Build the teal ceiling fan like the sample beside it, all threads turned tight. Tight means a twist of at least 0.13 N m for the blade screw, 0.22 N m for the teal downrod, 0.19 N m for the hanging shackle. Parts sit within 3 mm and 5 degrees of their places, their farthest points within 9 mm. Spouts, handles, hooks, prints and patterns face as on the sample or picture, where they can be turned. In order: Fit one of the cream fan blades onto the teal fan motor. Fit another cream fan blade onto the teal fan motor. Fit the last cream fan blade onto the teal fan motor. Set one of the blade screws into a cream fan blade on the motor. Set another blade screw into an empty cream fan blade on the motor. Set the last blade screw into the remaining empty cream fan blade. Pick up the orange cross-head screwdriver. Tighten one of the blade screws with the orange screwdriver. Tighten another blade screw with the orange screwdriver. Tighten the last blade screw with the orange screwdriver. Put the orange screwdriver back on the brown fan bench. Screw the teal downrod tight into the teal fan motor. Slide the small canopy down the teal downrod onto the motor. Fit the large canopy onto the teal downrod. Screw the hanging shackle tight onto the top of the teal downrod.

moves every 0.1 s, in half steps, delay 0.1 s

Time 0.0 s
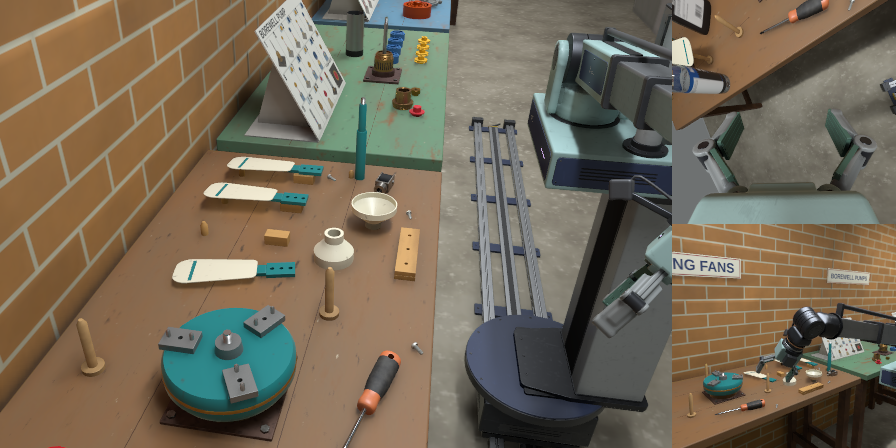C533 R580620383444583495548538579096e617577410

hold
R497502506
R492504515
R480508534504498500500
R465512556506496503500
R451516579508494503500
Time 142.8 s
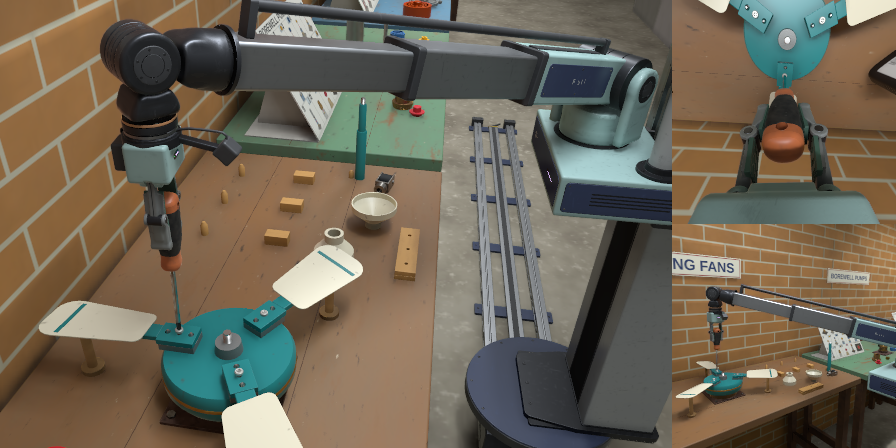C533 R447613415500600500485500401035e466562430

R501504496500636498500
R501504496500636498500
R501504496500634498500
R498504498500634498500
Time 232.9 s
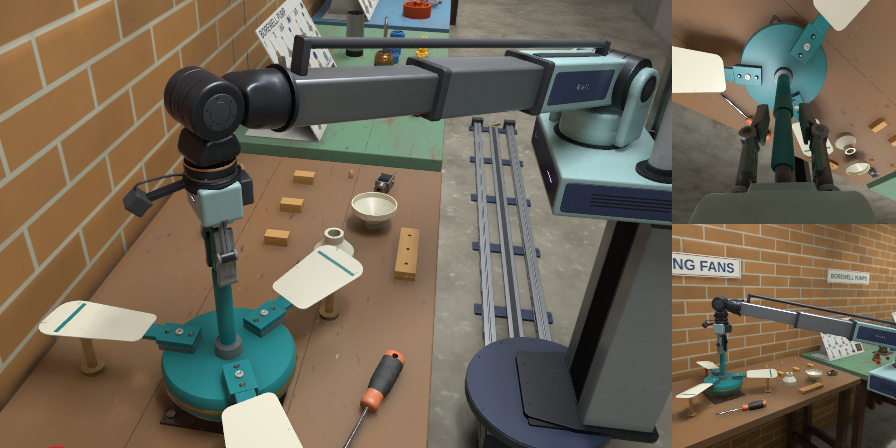C533 R464625412500600500453500588037e483572428

hold
R500500500500500500463
hold
hold
hold
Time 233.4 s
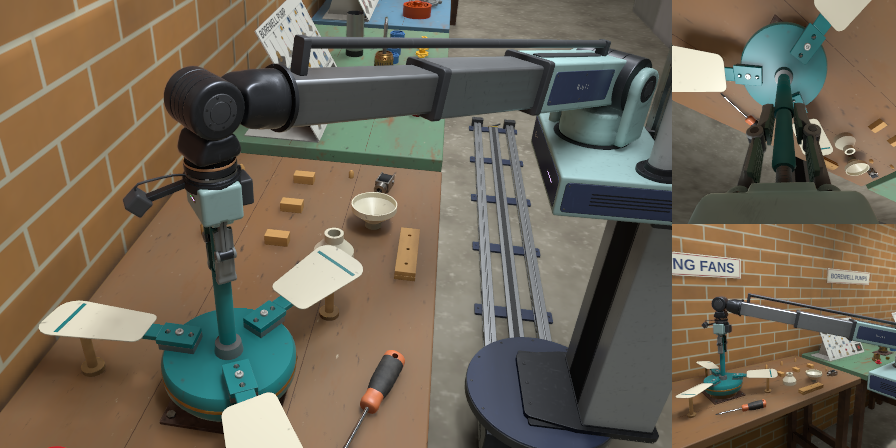C533 R464625412500600500453500588024e483572428

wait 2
R500500500500510500500
R500500500500528500500
R500500500500556500500
R500500500500590500500
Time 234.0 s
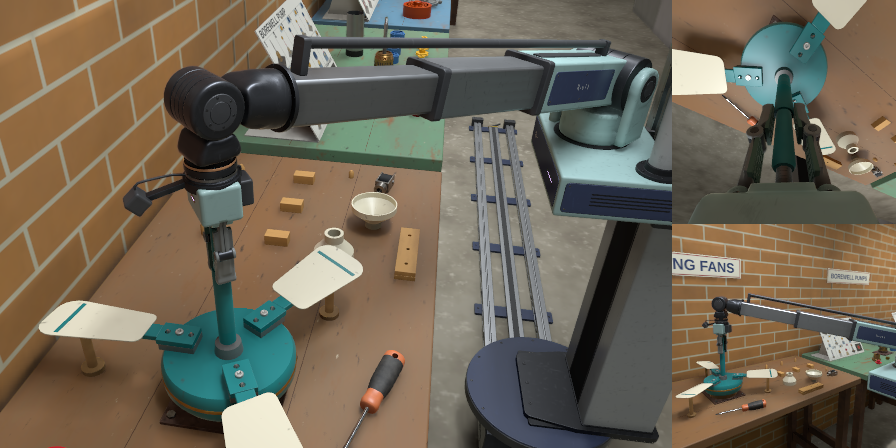C533 R464625412500600500458500591024e483572428

R498500500500614500500
R498500500500628500500
R500500502500634500500
R500500502500634500500
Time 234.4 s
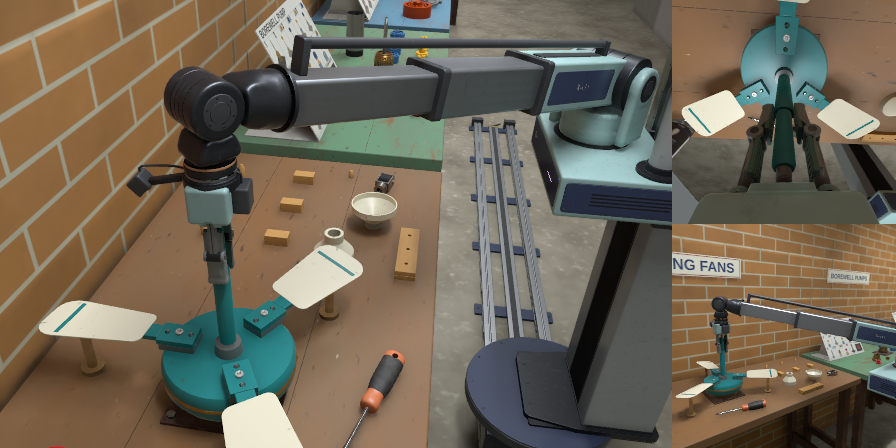C533 R464625412500600500516500599024e483572428

R500500502500634500500
R500500502500634500500
R500500502500636500500
R499500504500636500500
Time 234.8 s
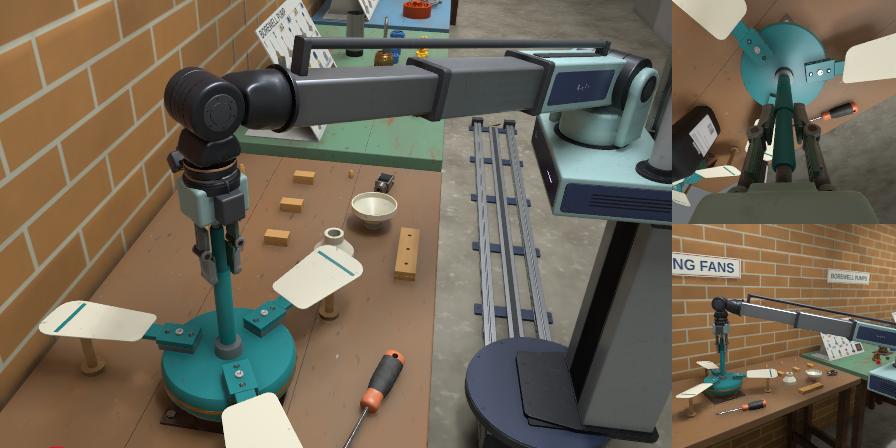C533 R464625412500600500581500558024e483572428

R499500504500634500500
R501500504500634500500
R501500504500634500500
R501500504500636498500
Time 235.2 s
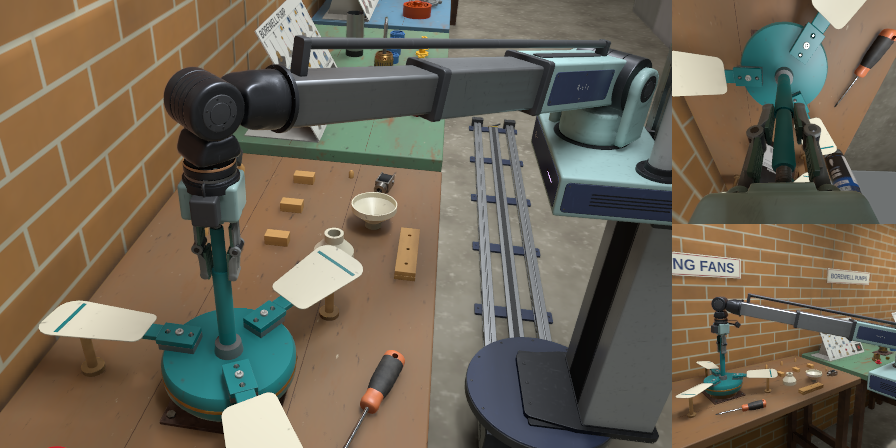C533 R464625412500600500599500483024e483572428

R501500504500636498500
R503500504500634498500
R504500502500634498500
R504500502500634498500
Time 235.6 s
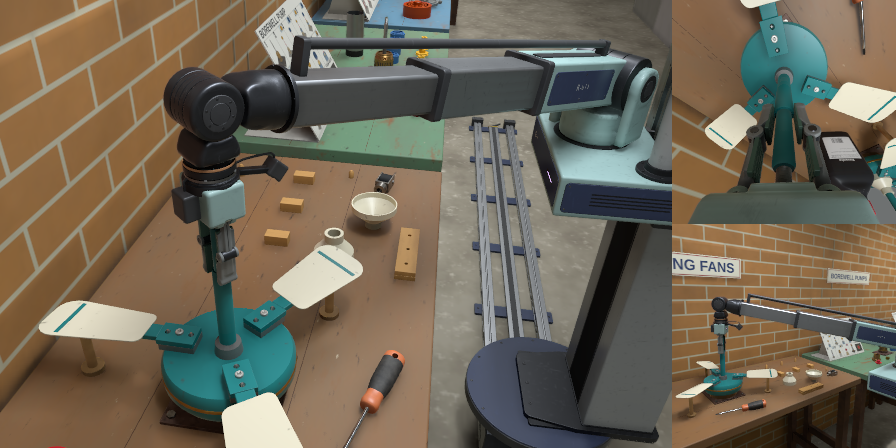C533 R464625412499600500557500418024e483573428

R504500502500634498500
R504500502500634498500
R504500502500634498500
R504500500500636498500
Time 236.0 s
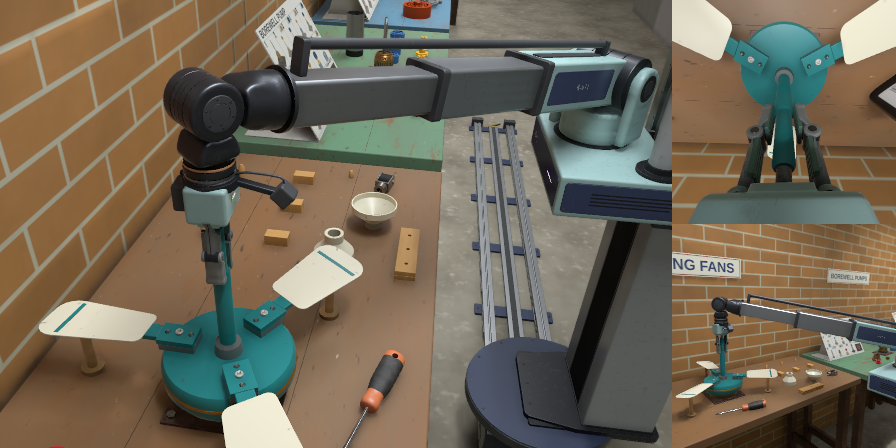C533 R464625412500600500481500402024e483573428

R504500500500636500500
R504500500498634500500
R502500500498634500500
R502500500498634500500
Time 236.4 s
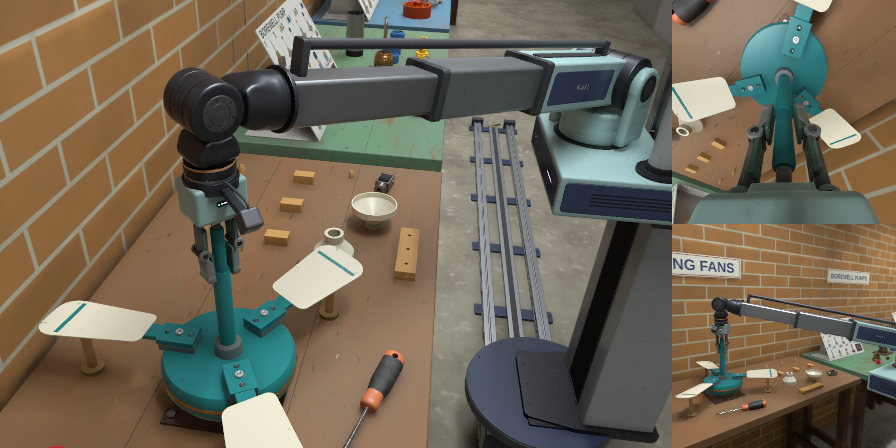C533 R464625412500600500417500445024e483573428

R502500498500634500500
R502500498500634500500
R502500498500620500500
R500500500500596500500
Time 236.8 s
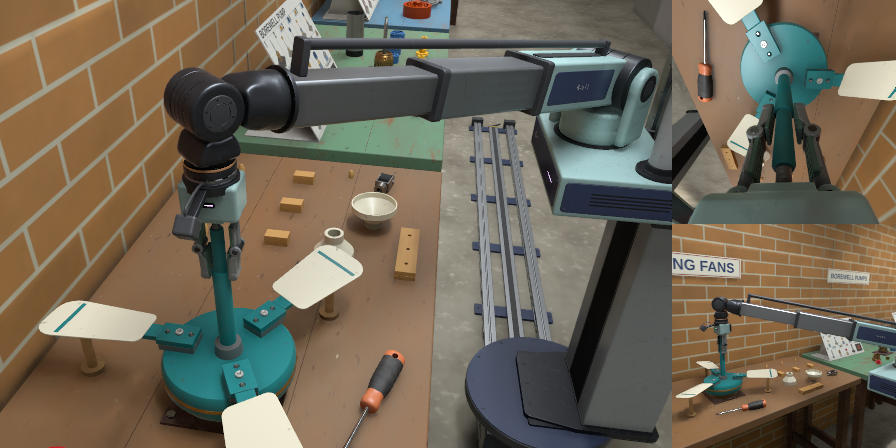C533 R464625412500600500402500520024e483573428

R500500500500564500500
hold
hold
R500500500500504500500
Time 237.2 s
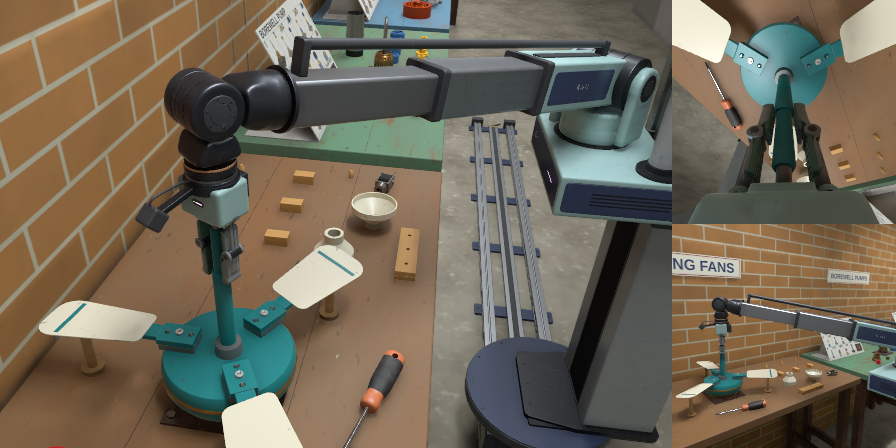C533 R464625412500600500420500561024e483573428

hold
hold
R500500500500492500512
R500500500500480500500
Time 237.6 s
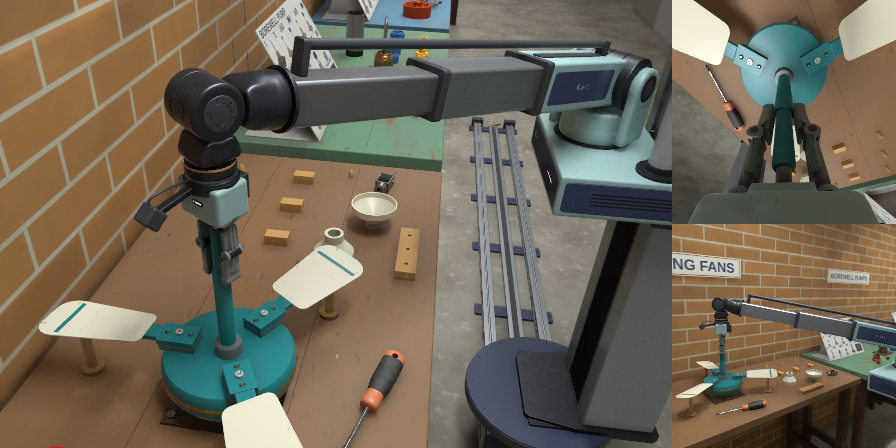C533 R464625412500600500422500562024e483573428

R500500500500444500500
R500500500500406500500
R500500500500378500500
R500500500500368500500
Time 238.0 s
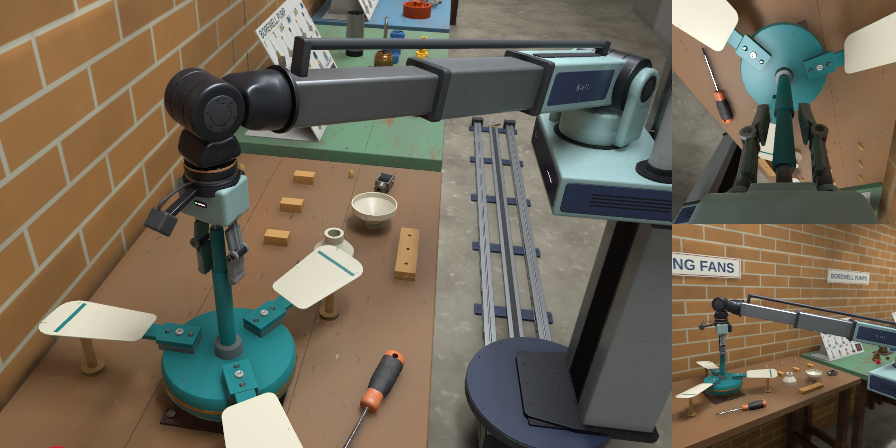C533 R464625412500600500408500538036e483573428

R500500500500364500500
R500500500500364500500
R500500500500362500500
R500500500500362500500
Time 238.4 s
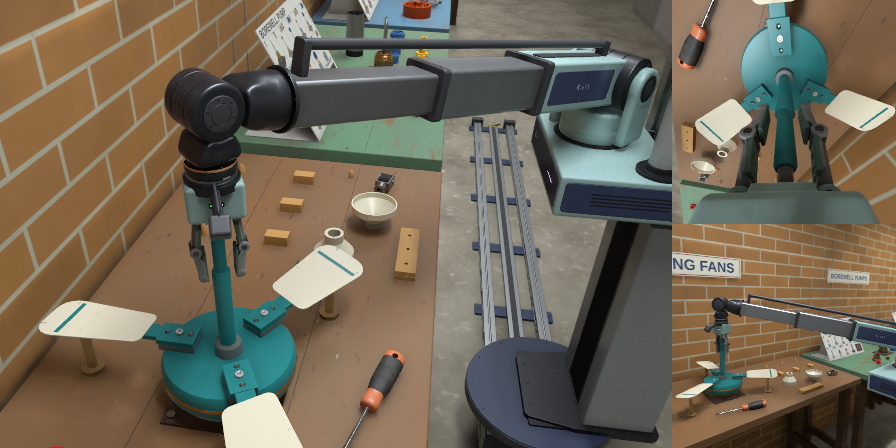C533 R464625412500600500408500462036e483573428

R500500500500362500500
R500500500500364500500
R500500500500364500500
R500500500500364500500
